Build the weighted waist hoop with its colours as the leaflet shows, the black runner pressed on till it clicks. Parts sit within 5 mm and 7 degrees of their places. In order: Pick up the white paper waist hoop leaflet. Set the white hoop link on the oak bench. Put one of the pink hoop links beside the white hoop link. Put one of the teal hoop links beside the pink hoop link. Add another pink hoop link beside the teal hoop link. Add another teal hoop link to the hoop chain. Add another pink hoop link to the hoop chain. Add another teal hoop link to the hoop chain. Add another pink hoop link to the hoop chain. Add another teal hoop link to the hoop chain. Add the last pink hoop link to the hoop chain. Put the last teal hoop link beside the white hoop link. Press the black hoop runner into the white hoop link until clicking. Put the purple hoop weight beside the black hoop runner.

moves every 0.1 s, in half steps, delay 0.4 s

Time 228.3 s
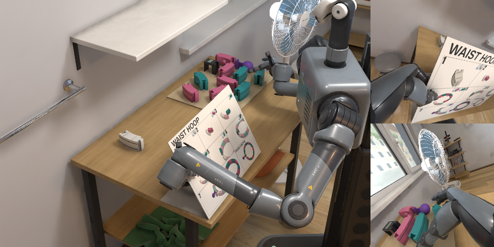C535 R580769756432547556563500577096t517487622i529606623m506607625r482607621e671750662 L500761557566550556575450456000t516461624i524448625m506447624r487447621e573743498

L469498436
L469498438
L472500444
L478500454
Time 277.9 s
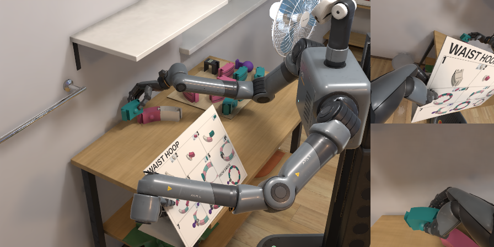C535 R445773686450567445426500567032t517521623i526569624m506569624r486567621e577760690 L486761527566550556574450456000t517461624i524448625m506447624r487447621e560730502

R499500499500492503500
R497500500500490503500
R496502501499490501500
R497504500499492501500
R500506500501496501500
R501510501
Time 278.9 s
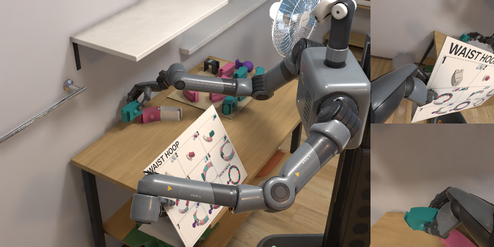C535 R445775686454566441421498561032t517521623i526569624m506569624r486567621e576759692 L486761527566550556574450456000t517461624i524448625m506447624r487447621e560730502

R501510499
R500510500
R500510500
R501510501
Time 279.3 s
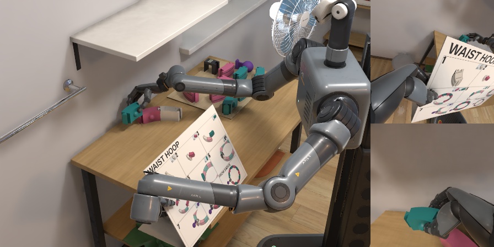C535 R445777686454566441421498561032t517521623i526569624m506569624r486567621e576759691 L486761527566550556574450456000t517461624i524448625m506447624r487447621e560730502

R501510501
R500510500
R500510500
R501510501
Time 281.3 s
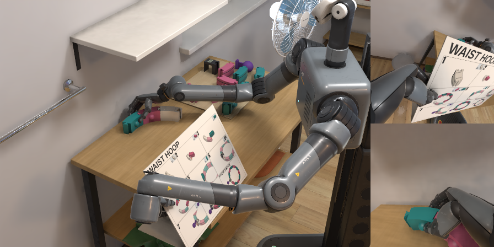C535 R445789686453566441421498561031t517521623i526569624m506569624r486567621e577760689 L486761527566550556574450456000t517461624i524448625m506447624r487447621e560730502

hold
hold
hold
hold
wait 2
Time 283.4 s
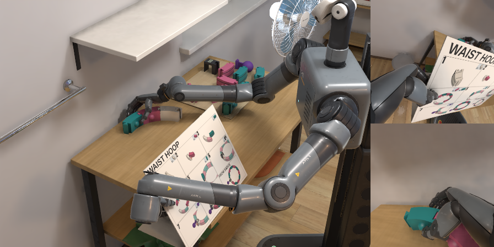C535 R445789686453566441421498561051t517512624i527580625m506580625r484580621e577761689 L486761527566550556574450456000t517461624i524448625m506447624r487446620e560730502

R503456503
R501434501
R508420500501496499500
R531428501506486494500
R554450501512476492500
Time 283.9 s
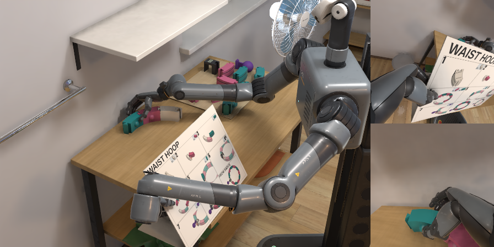C535 R445786686453566441421498561050t517513624i527580625m506580625r484580621e577760689 L486761527566550556574449456000t517460624i524448625m506446624r487446620e560730502

R558476506516470490500
R551492512517468489500
R542496521519468491500
R535492525520468492500
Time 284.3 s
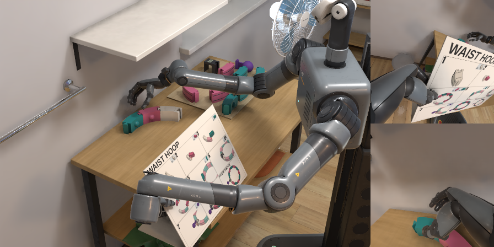C535 R451770686461570440415498553050t517514624i527580625m506580625r484580621e580757697 L486761527566550556574449456000t517460624i524448626m506446624r487446621e560730502

R529492528520468492500
R526492530521468493500
R523492533521468496500
R522492532521470496500
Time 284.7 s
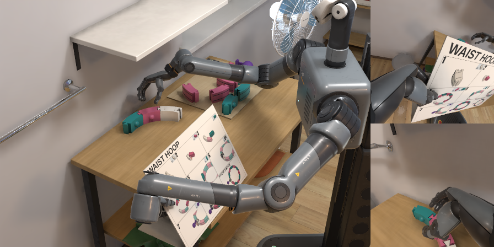C535 R461768690480581444405498532050t517514624i527580625m506580625r484580621e583751707 L486761527566550556574449456000t517460624i524448626m506446624r487446620e560730502

R522494532523472498500
R523496533523470498500
R525496532524472499500
R526498530524472502500
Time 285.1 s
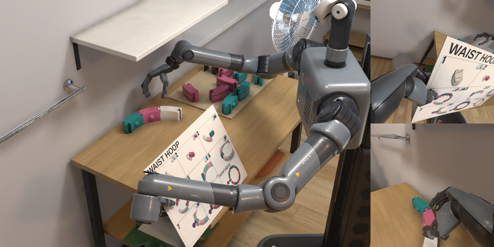C535 R467767697495589455400498508050t517514624i527580625m506580625r484580621e582744712 L486761527566550556574449456000t517460624i524448626m506446624r487446620e560730502

R530500529525472503500
R532500528525474503500
R533500526525474506500
R536502526525474506500
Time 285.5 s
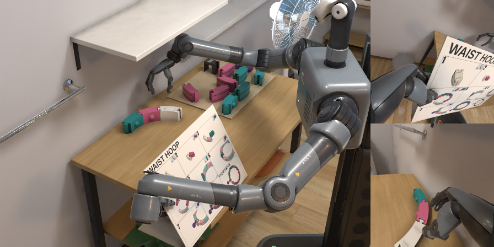C535 R473767705502596472401498486050t517514624i527580625m506580625r484580621e583739716 L486761527566550556574449456000t517460624i524448626m506446624r487446620e560730502

R538502525527476508500
R540502525527478510500
R540502525525478512500
R542502526527480513500
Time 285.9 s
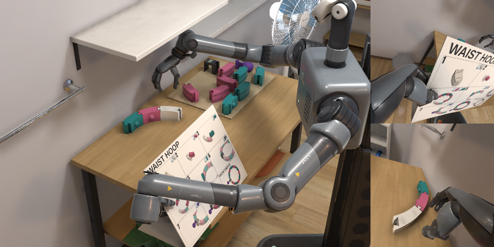C535 R480767712502600492406499466050t517514624i527580625m506580625r484580621e589736720 L486761527566550556574449456000t517460624i524448626m506446624r487446620e560730502

R543504525528482515500
R545506526528482515500
R543510528528484518500
R543512531529488519500
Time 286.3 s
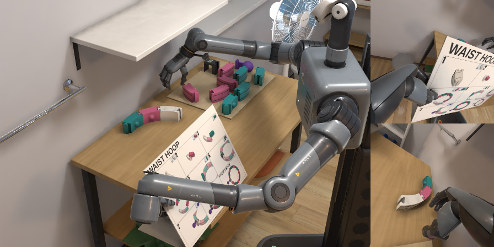C535 R488767718492599512413499451050t517514624i527580625m506580625r484580621e600735723 L486761527566550556574449456000t517460624i524448626m506446624r487446620e560730502

R542518532529494519500
R538522531528498520500
R531520526524500516500
R522518520520502512500
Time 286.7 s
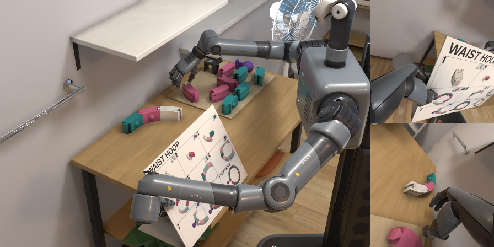C535 R497769725476592531420499441050t517514624i527580625m506580625r484580621e615735724 L486761527566550556574449456000t517460624i524448626m506446624r487446620e560730502

R512524513511502509500
R506528506504502504500
R503516503
hold
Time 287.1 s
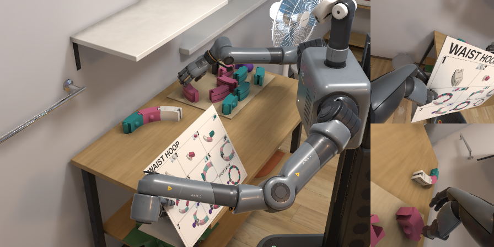C535 R504773732465581547420500440050t517514624i527580625m506580625r484580621e627739721 L486761527566550556574450456000t517460624i524448626m506446624r487446620e560730502

R500500500
hold
hold
R503506500
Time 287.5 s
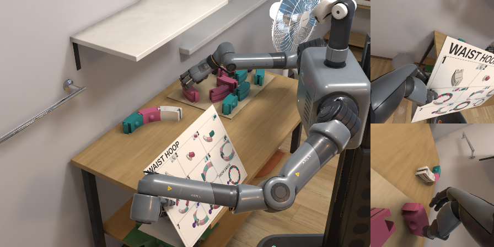C535 R504777732463579549419499441050t517514624i527580625m506580625r484580621e629741719 L486761527566550556574449456000t517460624i524447626m506446624r487446620e560730502

R504514499
R503520500
R500522500
R500526500
R500528500
R500522500
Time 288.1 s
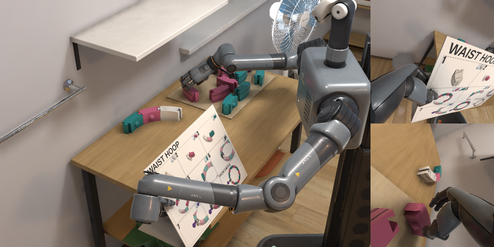C535 R505779732464579549419500441050t517514624i527580625m506580625r484580621e629742719 L486761527566550556574449456000t517460624i524447626m506446624r487446620e560730502

R501516499
R501512499 Li498521491m500507497r500503498
R500508500
hold
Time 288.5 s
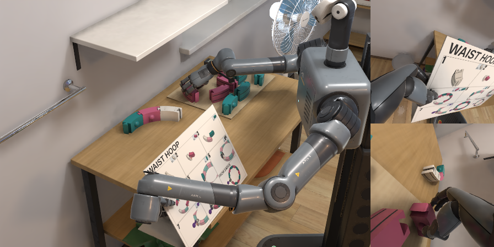C535 R505784732464579549419500441050t517514624i527580625m506580625r484580621e629744718 L486761527566550556574449456000t517460624i524448626m506446624r487446620e560730502

hold
R501500501 Lr499502499
hold
hold
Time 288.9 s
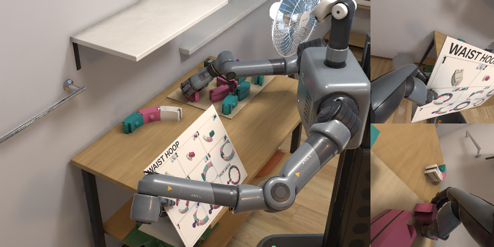C535 R505787732464579549419500441050t517514624i527580625m506580625r484580621e629745717 L486761527566550556574449456000t517461624i524448625m506446624r487446620e560730502

hold
Rt500505500i500495500m500495500r500495500
hold
Rt500505500i500495500m500495500r500495500
Rt500504500i500495500m500495500r500495500
Rt500504500i500495500m500495500r500495500
Rt500504500i500495500m500495500r500495500
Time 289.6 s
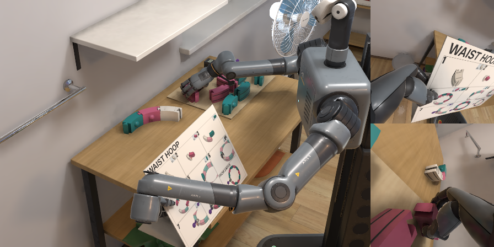C535 R505787732464579549419500441045t517516624i526577625m506578625r485578621e629745717 L486761527566550556574449456000t517461624i524448625m506446624r487446620e560730502

Rt500499500i500499500m500498500r500495500
Rt501512498i500494499m500497499r500495500
Rt502525494i499487497m500494498
Rt503535489i499482495m500491497
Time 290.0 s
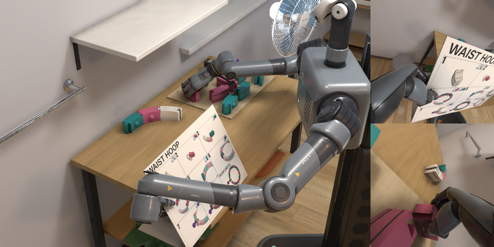C535 R505787732464579549419500441036t517520624i526572625m506572625r485572621e629745717 L486761527566550556574449456000t517461624i524448625m506446624r487446620e560730502

R500488500t503532489
R500468500t504534488i498479494m500488496r500496499
R500444500m500487496
R501426499r500494498
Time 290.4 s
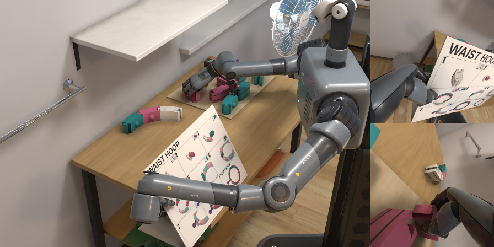C535 R505787732464579549419500441032t517522624i526571625m506571625r486567621e629745717 L486761527566550556574449457000t517461624i524448625m506446624r487446620e560730502

R486424483500502500500
R463440458500508500500
R442458439501512499500 Lm500508496r499501500
R434472428500514500500
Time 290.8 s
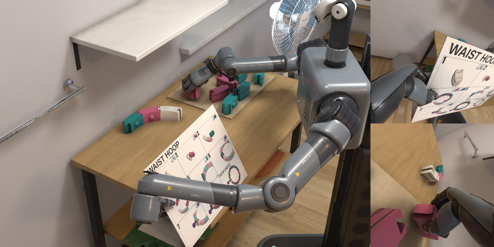C535 R505778732463579549420499441031t516523624i526571625m506572625r486567621e629740720 L486761527566550556574449456000t517461624i524448625m506446624r487446620e560730502

R431482425500514500500
R432490424501514501500 Li498521490r499502499
R432492424500512503500
R432494424499512501500e406528460
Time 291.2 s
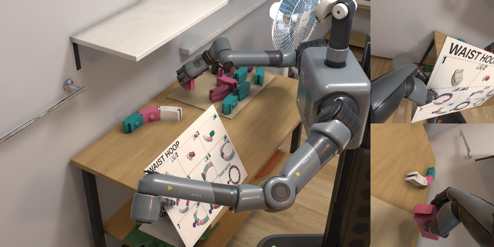C535 R496766722467579551416500446031t516523624i526570625m506571625r486566621e616742720 L486761527566550556574449457000t517461624i524448625m506446624r487445620e560730502

R432496424500514500500
R432500424500514500500
R431500425500514500500
R431502425499514501500
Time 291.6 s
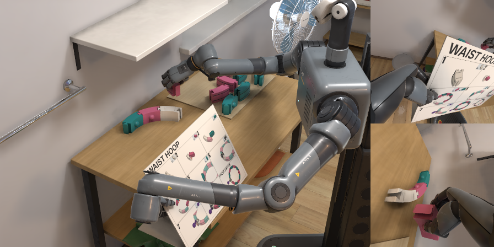C535 R481764706473579555410500455031t516523624i526570625m506571625r486566621e595748714 L486761527566550556574449457000t517460624i524448626m506446624r487445620e560730502

R432504424500512503500
R432506424501512501500
R432508424500514500500
R434512422499514501500
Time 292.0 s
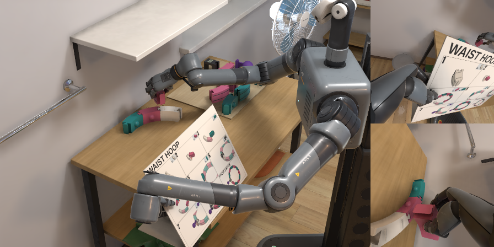C535 R466764689480579558406500466031t516523624i526570625m506571625r486566621e574750701 L486761527566550556574449457000t517460624i524447626m506446624r487445620e560730502

R439516422499512501500
R445520425500512500500
R452522438500510500500
R460522458499506501500
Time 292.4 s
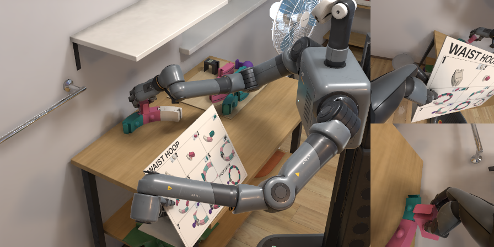C535 R451766672486579560403500477031t516523624i526570625m506571625r486566621e558747684 L486761527566550556574449457000t517460624i524447626m506446624r487445620e560730502

R469522477499504501500
R479522492
R489518500t505533488r500496499
Li498522490r499501500
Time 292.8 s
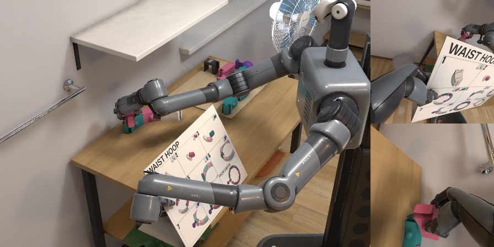C535 R439770657491579561401501485031t516523624i526570625m506571625r486566621e547741668 L486761527566550556574449456000t517460624i524447626m506446624r487445620e560730502

R500500500
hold
hold
hold
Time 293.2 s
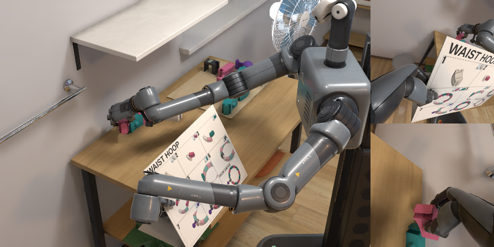C535 R435773655492579561401500487031t517523624i526570625m506571625r486566621e546739664 L486761527566550556574449457000t517460624i524447626m506446624r487445620e560730502

R501500501501502501500
R499502501501504501500
R499502501501506501500
R499500501503506500500
R499504499503504500500
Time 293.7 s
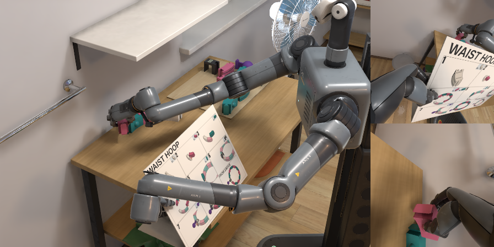C535 R435773655492579561401499487031t517523624i526571625m506571625r486566621e546739664 L486761527566550556574449456000t517460624i524447626m506446624r487445621e560730502

R501508499
R501510499
R501510501
R500510500
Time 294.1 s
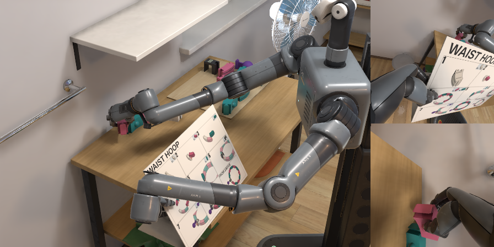C535 R435774655494578562400499491031t517523624i526571625m506571625r486566621e545738661 L486761527566550556574449456000t517460624i524447626m506446624r487445621e560730502

R500510500
R500508500
R501510501
R501510501
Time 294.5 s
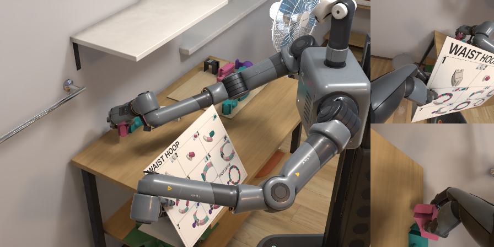C535 R435776655494578563400499491031t517523624i526571625m506571625r486566621e545738661 L486761527566550556574449456000t517460624i524447626m506446624r487445621e560730502

R501510501
R501510499
R501510499
R500510500
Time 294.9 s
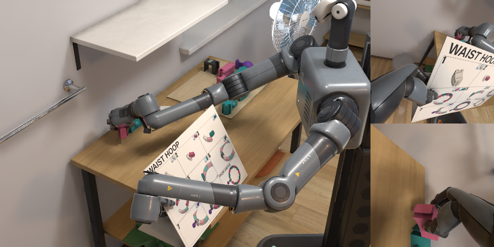C535 R435779655494578563400499491031t517523624i526571625m506571625r486566621e545738660 L486761527566550556574449456000t517460624i524447626m506446624r487445621e560730502

R500510500
R501508499
R501508499
R501510501
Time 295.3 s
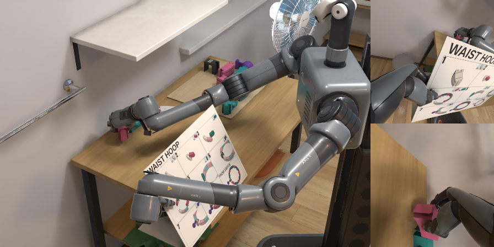C535 R435781655494578563400499491031t517523624i526571625m506571625r486566621e546739659 L486761527566550556574449456000t517460624i524447626m506446624r487445621e560730502

R500510500
R500510500
R500508500
R501508501
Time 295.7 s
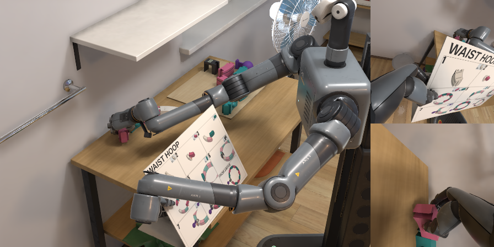C535 R435784655494578563400499491031t517523624i526571625m506571625r486566621e546739659 L486761527566550556574449456000t517460624i524447626m506446624r487445621e560730502

R501508501
R500510500
R500510500
R501510499
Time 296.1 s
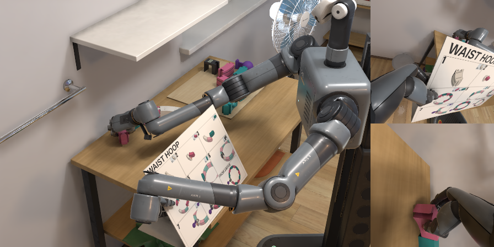C535 R435786655494578563400499491031t517523624i526571625m506571625r486566621e546739658 L486761527566550556574449456000t517460624i524447626m506446624r487445621e560730502

R503510500
R500506500
R500506500
hold
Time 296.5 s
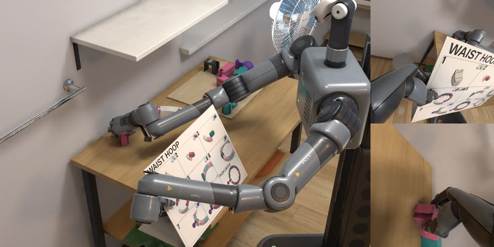C535 R435788655494578563400499491031t517523624i526571625m506571625r486566621e546740657 L486761527566550556574449456000t517460624i524447626m506446624r487445621e560730502

hold
R500500500
hold
hold
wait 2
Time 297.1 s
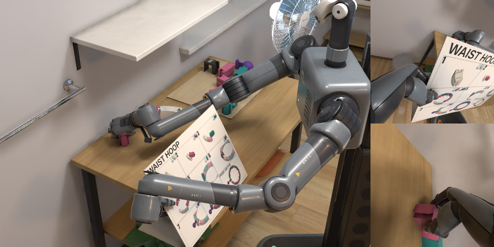C535 R435788655494578563400499491031t517523624i526570625m506571625r486566621e546739657 L486761527566550556574449456000t517460624i524447626m506446624r487445621e560730502

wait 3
Rt502524493i499485496m500491497r500497499
Rt501507499i500496499m500497499r500499500
Rt500499500i500501500m500501500r500501500
Rt500499500i500501500r500502500
Rt500499500i500502500m500502500r500503500
Rt500498500i500502500m500502500r500503500
Rt500494500i501506500m500506500r499508500
R500498500t500490500i501508500m500508500r499511500
Rt500494500i501505500m500505500r499510500
Rt500498500
R500494500
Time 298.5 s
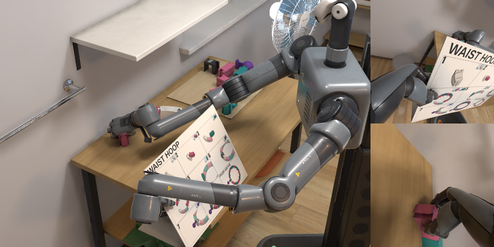C535 R435788655494578563400499491037t517520624i526573625m506574625r486568621e546739657 L486761527566550556574449456000t517460624i524447626m506446624r487445621e560730502

R501478501t500501500
R503460503
R505438509500504500500
R511428520497510500500
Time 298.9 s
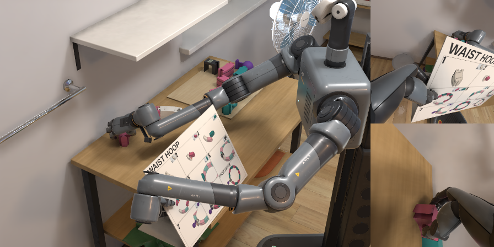C535 R435788655494578563400499491051t517512624i527580625m506580625r484580621e546739657 L486761527566550556574449456000t517460624i524447626m506446624r487445621e560730502

R529444542494520500500
R545468565493530501500
R552488575492536500500
R552496575492536500500
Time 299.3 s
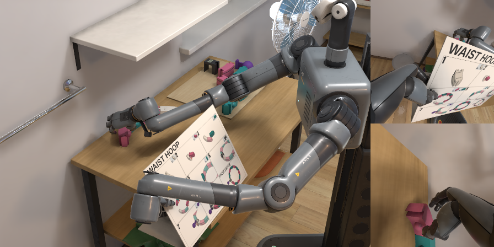C535 R435778656495578562400499493050t517513624i527580625m506580625r484580621e546739662 L486761527566550556574449456000t517460624i524447626m506446624r487445621e560730502

R551498573491536503500
R551496576491538503500
R549496577491536503500 Lt507468483m500509495r499501500
R548494579491536503500
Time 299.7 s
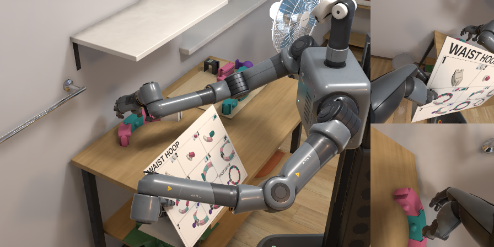C535 R445772670508582557401498515050t517513624i527580625m506580625r484580621e550744671 L486761527566550556574449456000t517460624i524447626m506446624r487445621e560730502

R546494577493536501500
R546494577494536503500e518504533
R548496576494536506500
R546496577493536507500
